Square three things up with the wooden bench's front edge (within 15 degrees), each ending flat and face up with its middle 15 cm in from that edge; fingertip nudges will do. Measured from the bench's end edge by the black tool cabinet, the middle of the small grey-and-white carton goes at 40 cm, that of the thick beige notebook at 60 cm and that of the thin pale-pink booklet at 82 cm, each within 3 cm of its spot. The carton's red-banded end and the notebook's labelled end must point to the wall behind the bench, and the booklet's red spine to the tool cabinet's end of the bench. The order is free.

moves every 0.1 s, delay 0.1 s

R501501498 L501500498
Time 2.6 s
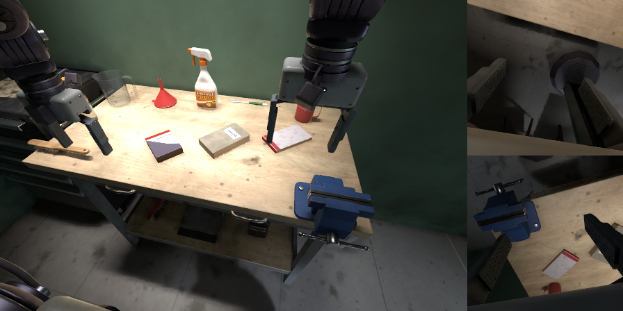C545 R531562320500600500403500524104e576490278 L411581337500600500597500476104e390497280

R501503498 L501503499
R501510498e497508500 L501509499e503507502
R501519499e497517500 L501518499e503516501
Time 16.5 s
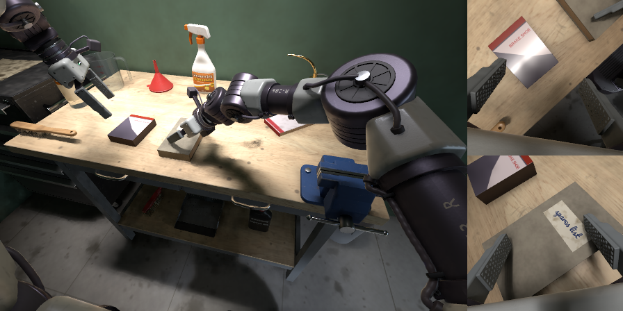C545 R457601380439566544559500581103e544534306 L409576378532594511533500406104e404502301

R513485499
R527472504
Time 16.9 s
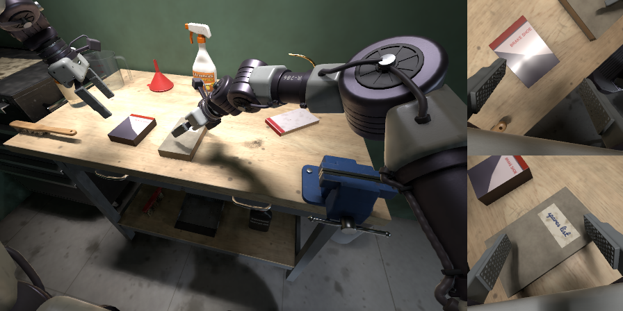C545 R464594380441568544559500581104e548529304 L409576377532594511533500406104e405501300

R562481516497505497500
R562487518495507497500
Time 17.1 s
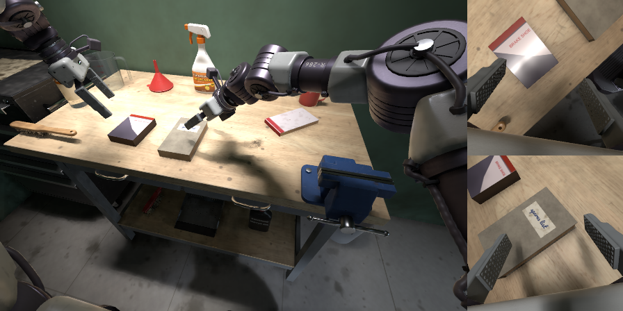C545 R476589384443569544561500579104e554525303 L409576378532594511533500406104e404501301

R563492518495508496500
R564495517495508496500
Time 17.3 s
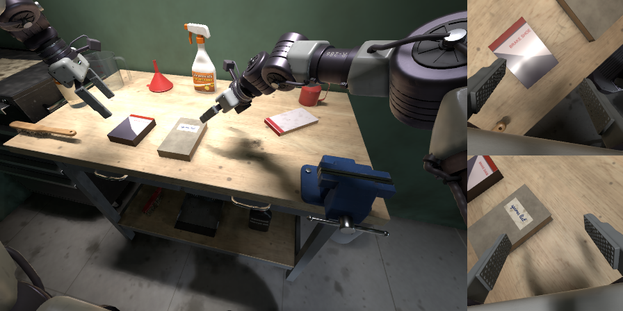C545 R488587387446572544565502576104e559523302 L409576378532594511533500406104e404501300

R565498516495509496500
R565500517496509496500
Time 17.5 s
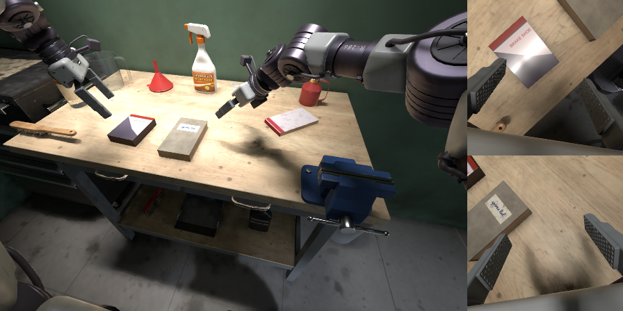C545 R501586391451575545569502572104e564521301 L409576377532594511533500406104e404501300

R565503518496510496500
R564507518496510496500
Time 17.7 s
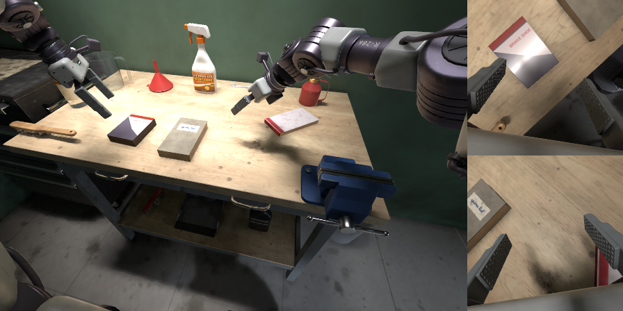C545 R513586395456577545574502568104e567521301 L409576377532594511533500406104e404501300

R563510517496510496500
R562514516497510496500
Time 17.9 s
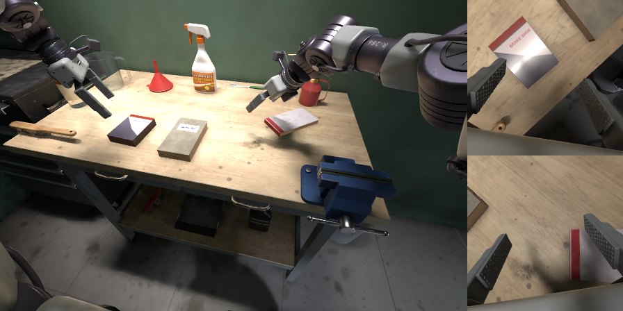C545 R526587398461580546578503562104e568523301 L409576377532594511533500406104e404501300

R559517515497510496500
R552521513497510497500e488531511
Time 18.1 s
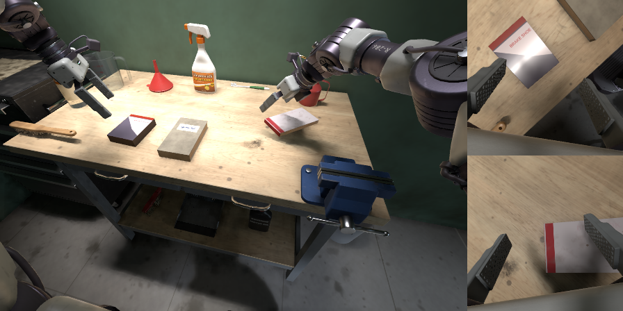C545 R538590402466582546582502557104e569526301 L409576377532594511533500406104e404501300

R538523509498509497500e484532510
R526525505499508497500
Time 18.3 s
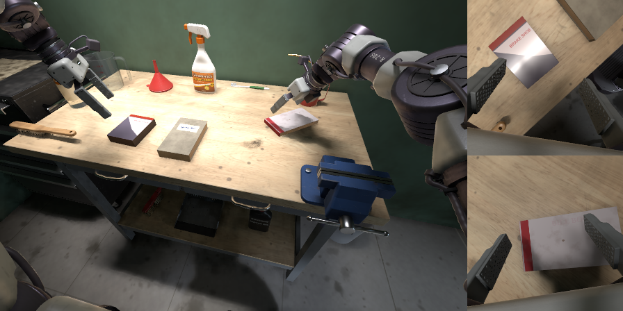C545 R548594405470583546586502551104e567531303 L409576377532594511533500406104e404501300

R514520501499506498500
R507514498
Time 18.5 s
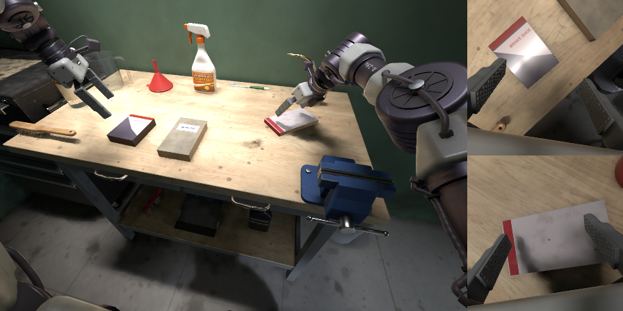C545 R552599406474584547588501547104e566536304 L409576377532594511533500406104e404501300

R503507497500502499500
hold
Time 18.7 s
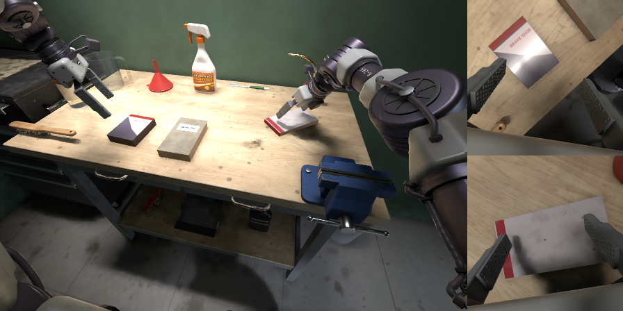C545 R553601406475585547589501546104e565538305 L409576377532594511533500406104e404501300

hold
hold
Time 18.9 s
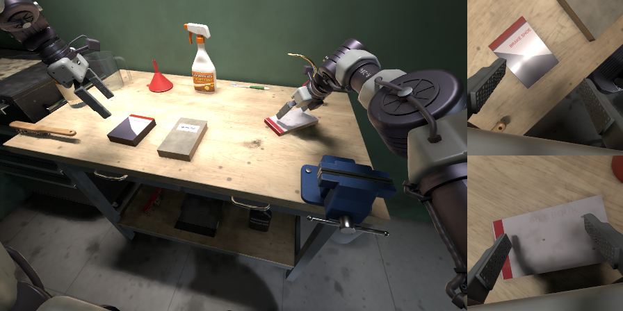C545 R553601407476585547589500545104e565539305 L409576377532594511533500406104e404501300

hold
R500501496
R500501495
hold
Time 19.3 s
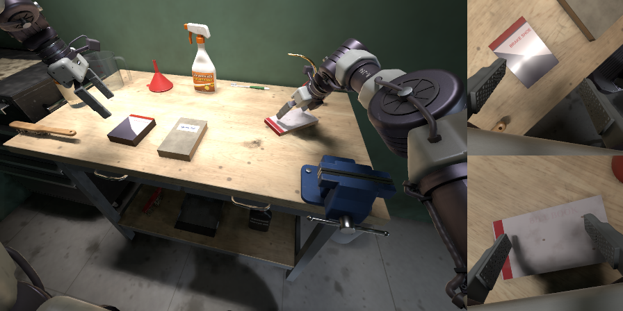C545 R553601406476585547589500545104e565539305 L409576377532594511533500406104e404501300

hold
hold
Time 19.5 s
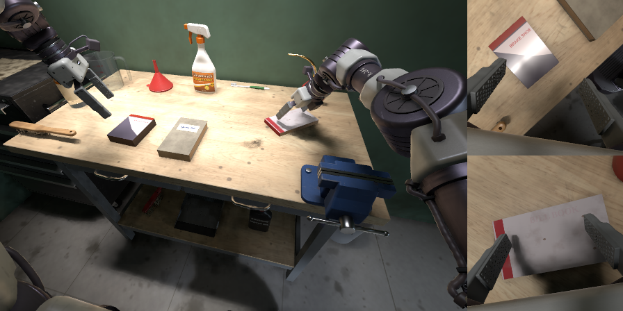C545 R553601406476585547589500545104e565538305 L409576377532594511533500406104e404501300

R501502496
R502507496500499501500
R504511496499499502500
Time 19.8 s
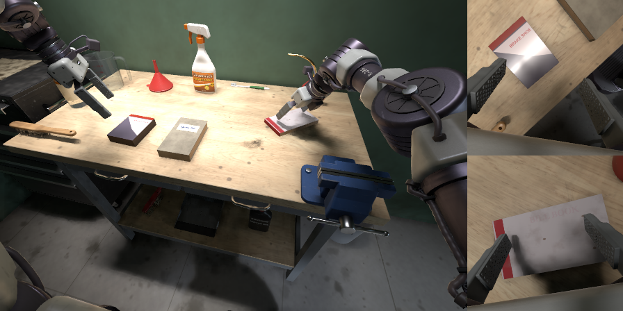C545 R553601406476585547589500545104e565538305 L409576377532594511533500406104e404501300

R505512496499499502500
R503510496
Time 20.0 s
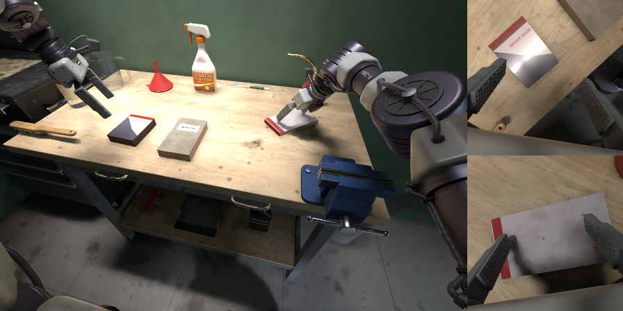C545 R554603406475585547589501546104e566540305 L409576377532594511533500406104e404501300

R502508496
R501508495
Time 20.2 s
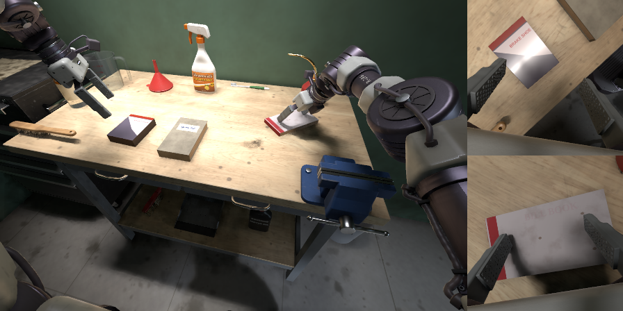C545 R554605406474585546589502546103e566541305 L409576377532594511533500406104e404501300

R498509493499501501500
R495510490499503501500
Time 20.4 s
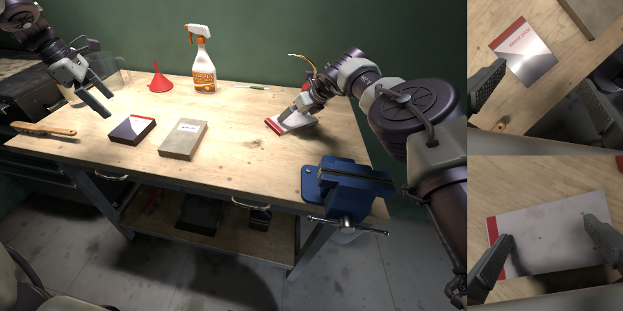C545 R555605407474584547589501546103e566542306 L409576378532594511533500406104e404501301

R488511484498506501500
R481512477497509501500
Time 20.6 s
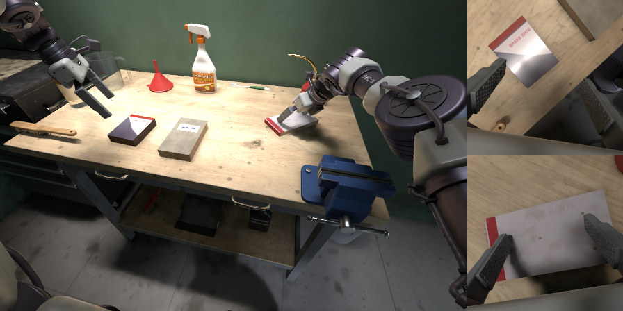C545 R554605406476584549589500545104e569540305 L409576378532594511533500406104e404501301

R474513471497511502500
R471513469497512502500 L500501499
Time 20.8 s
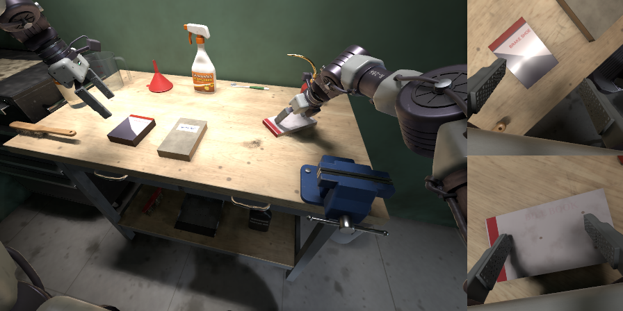C545 R551605403479584550592500540104e572535304 L409576378532594511533500406104e404502301

R470513469497513502500
R470513469496513501500
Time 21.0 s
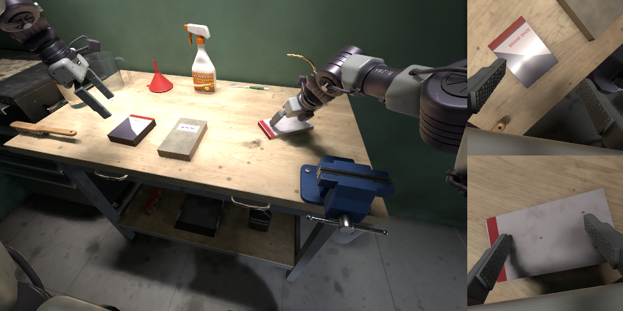C545 R546605399483583553595500531104e576532302 L409576378532594511533500406104e404502301

R471513469496513501500
R471513469496512501500
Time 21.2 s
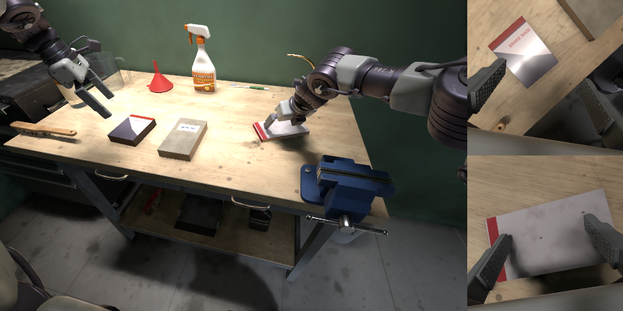C545 R541605394488583554597500522104e577530301 L409576378532594511533500406104e404502301

R471513469496512502500
R470512469496512502500
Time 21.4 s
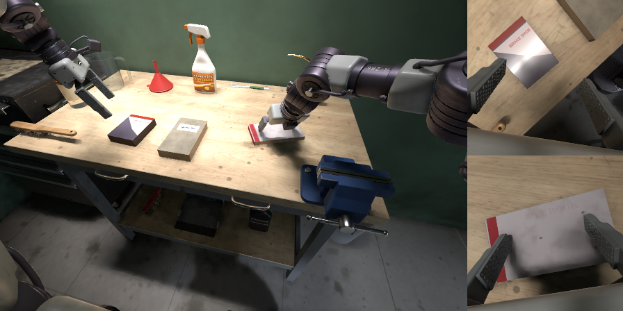C545 R536605389493583555599500513104e575528301 L409576378532594511533500406104e404502301

R470512469496513501500
R470512469496513501500
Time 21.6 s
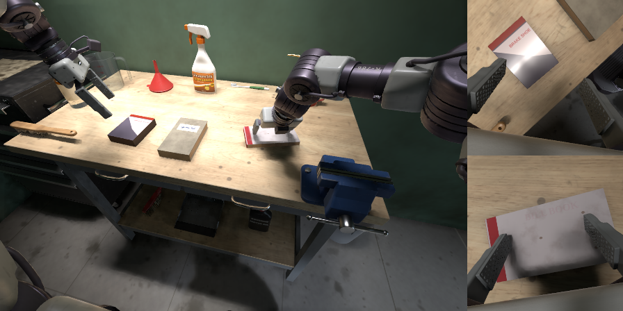C545 R531605384497583556600500505104e573527302 L409576378532594511533500406104e404502301

R470512470496513502500
R470512470497513502500
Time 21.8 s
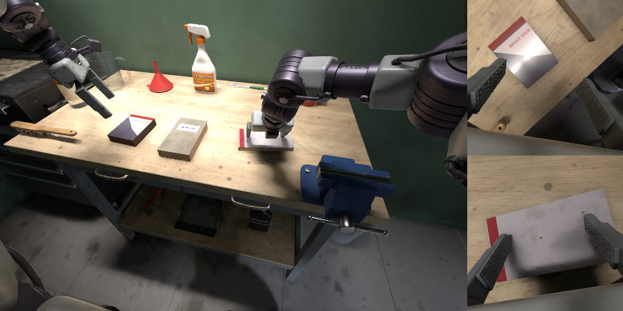C545 R525605379502583556600500496104e567526302 L409576378532594511533500406104e404502301

R473511472497512502500
R476511475497510502500
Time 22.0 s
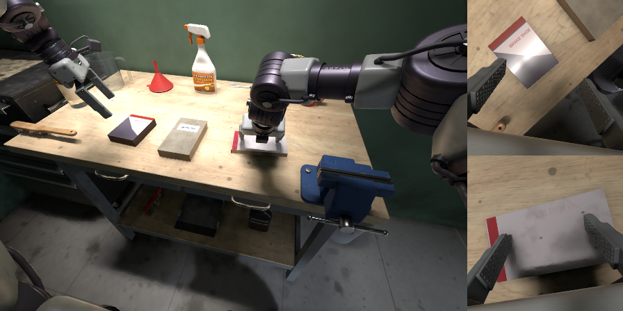C545 R520605374507583555599500487104e562525303 L409576378532594511533500406104e404502301

R482511481496508502500
R487511486496505502500
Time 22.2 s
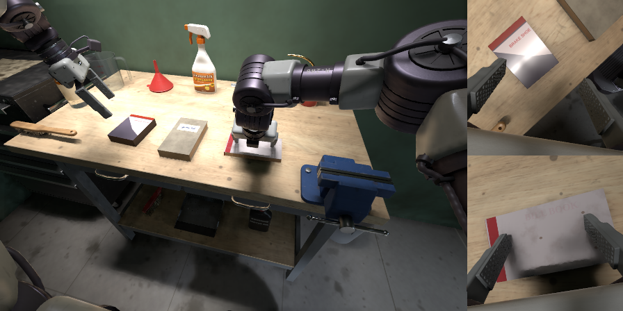C545 R516605370511583555598500480104e556525304 L409576378532594511533500406104e404502301

R492511491
hold
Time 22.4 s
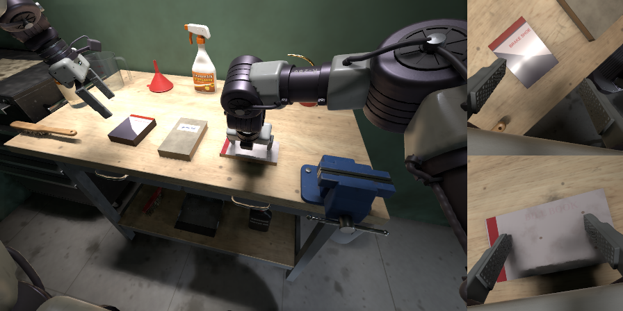C545 R514605368514583554597500476104e553525304 L409576378532594511533500406104e404502301

R497511495
hold
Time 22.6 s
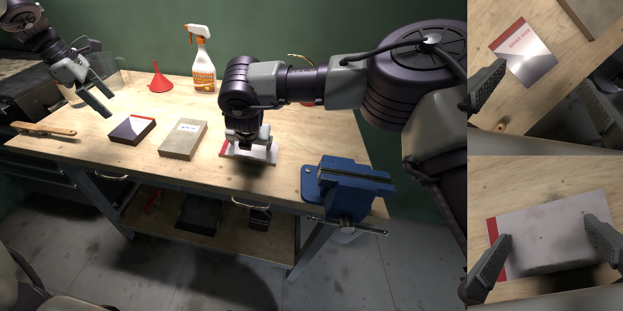C545 R513605367514583553597500475104e552525304 L409576378532594511533500406104e404502301

hold
R497506494
R497499494497500501500
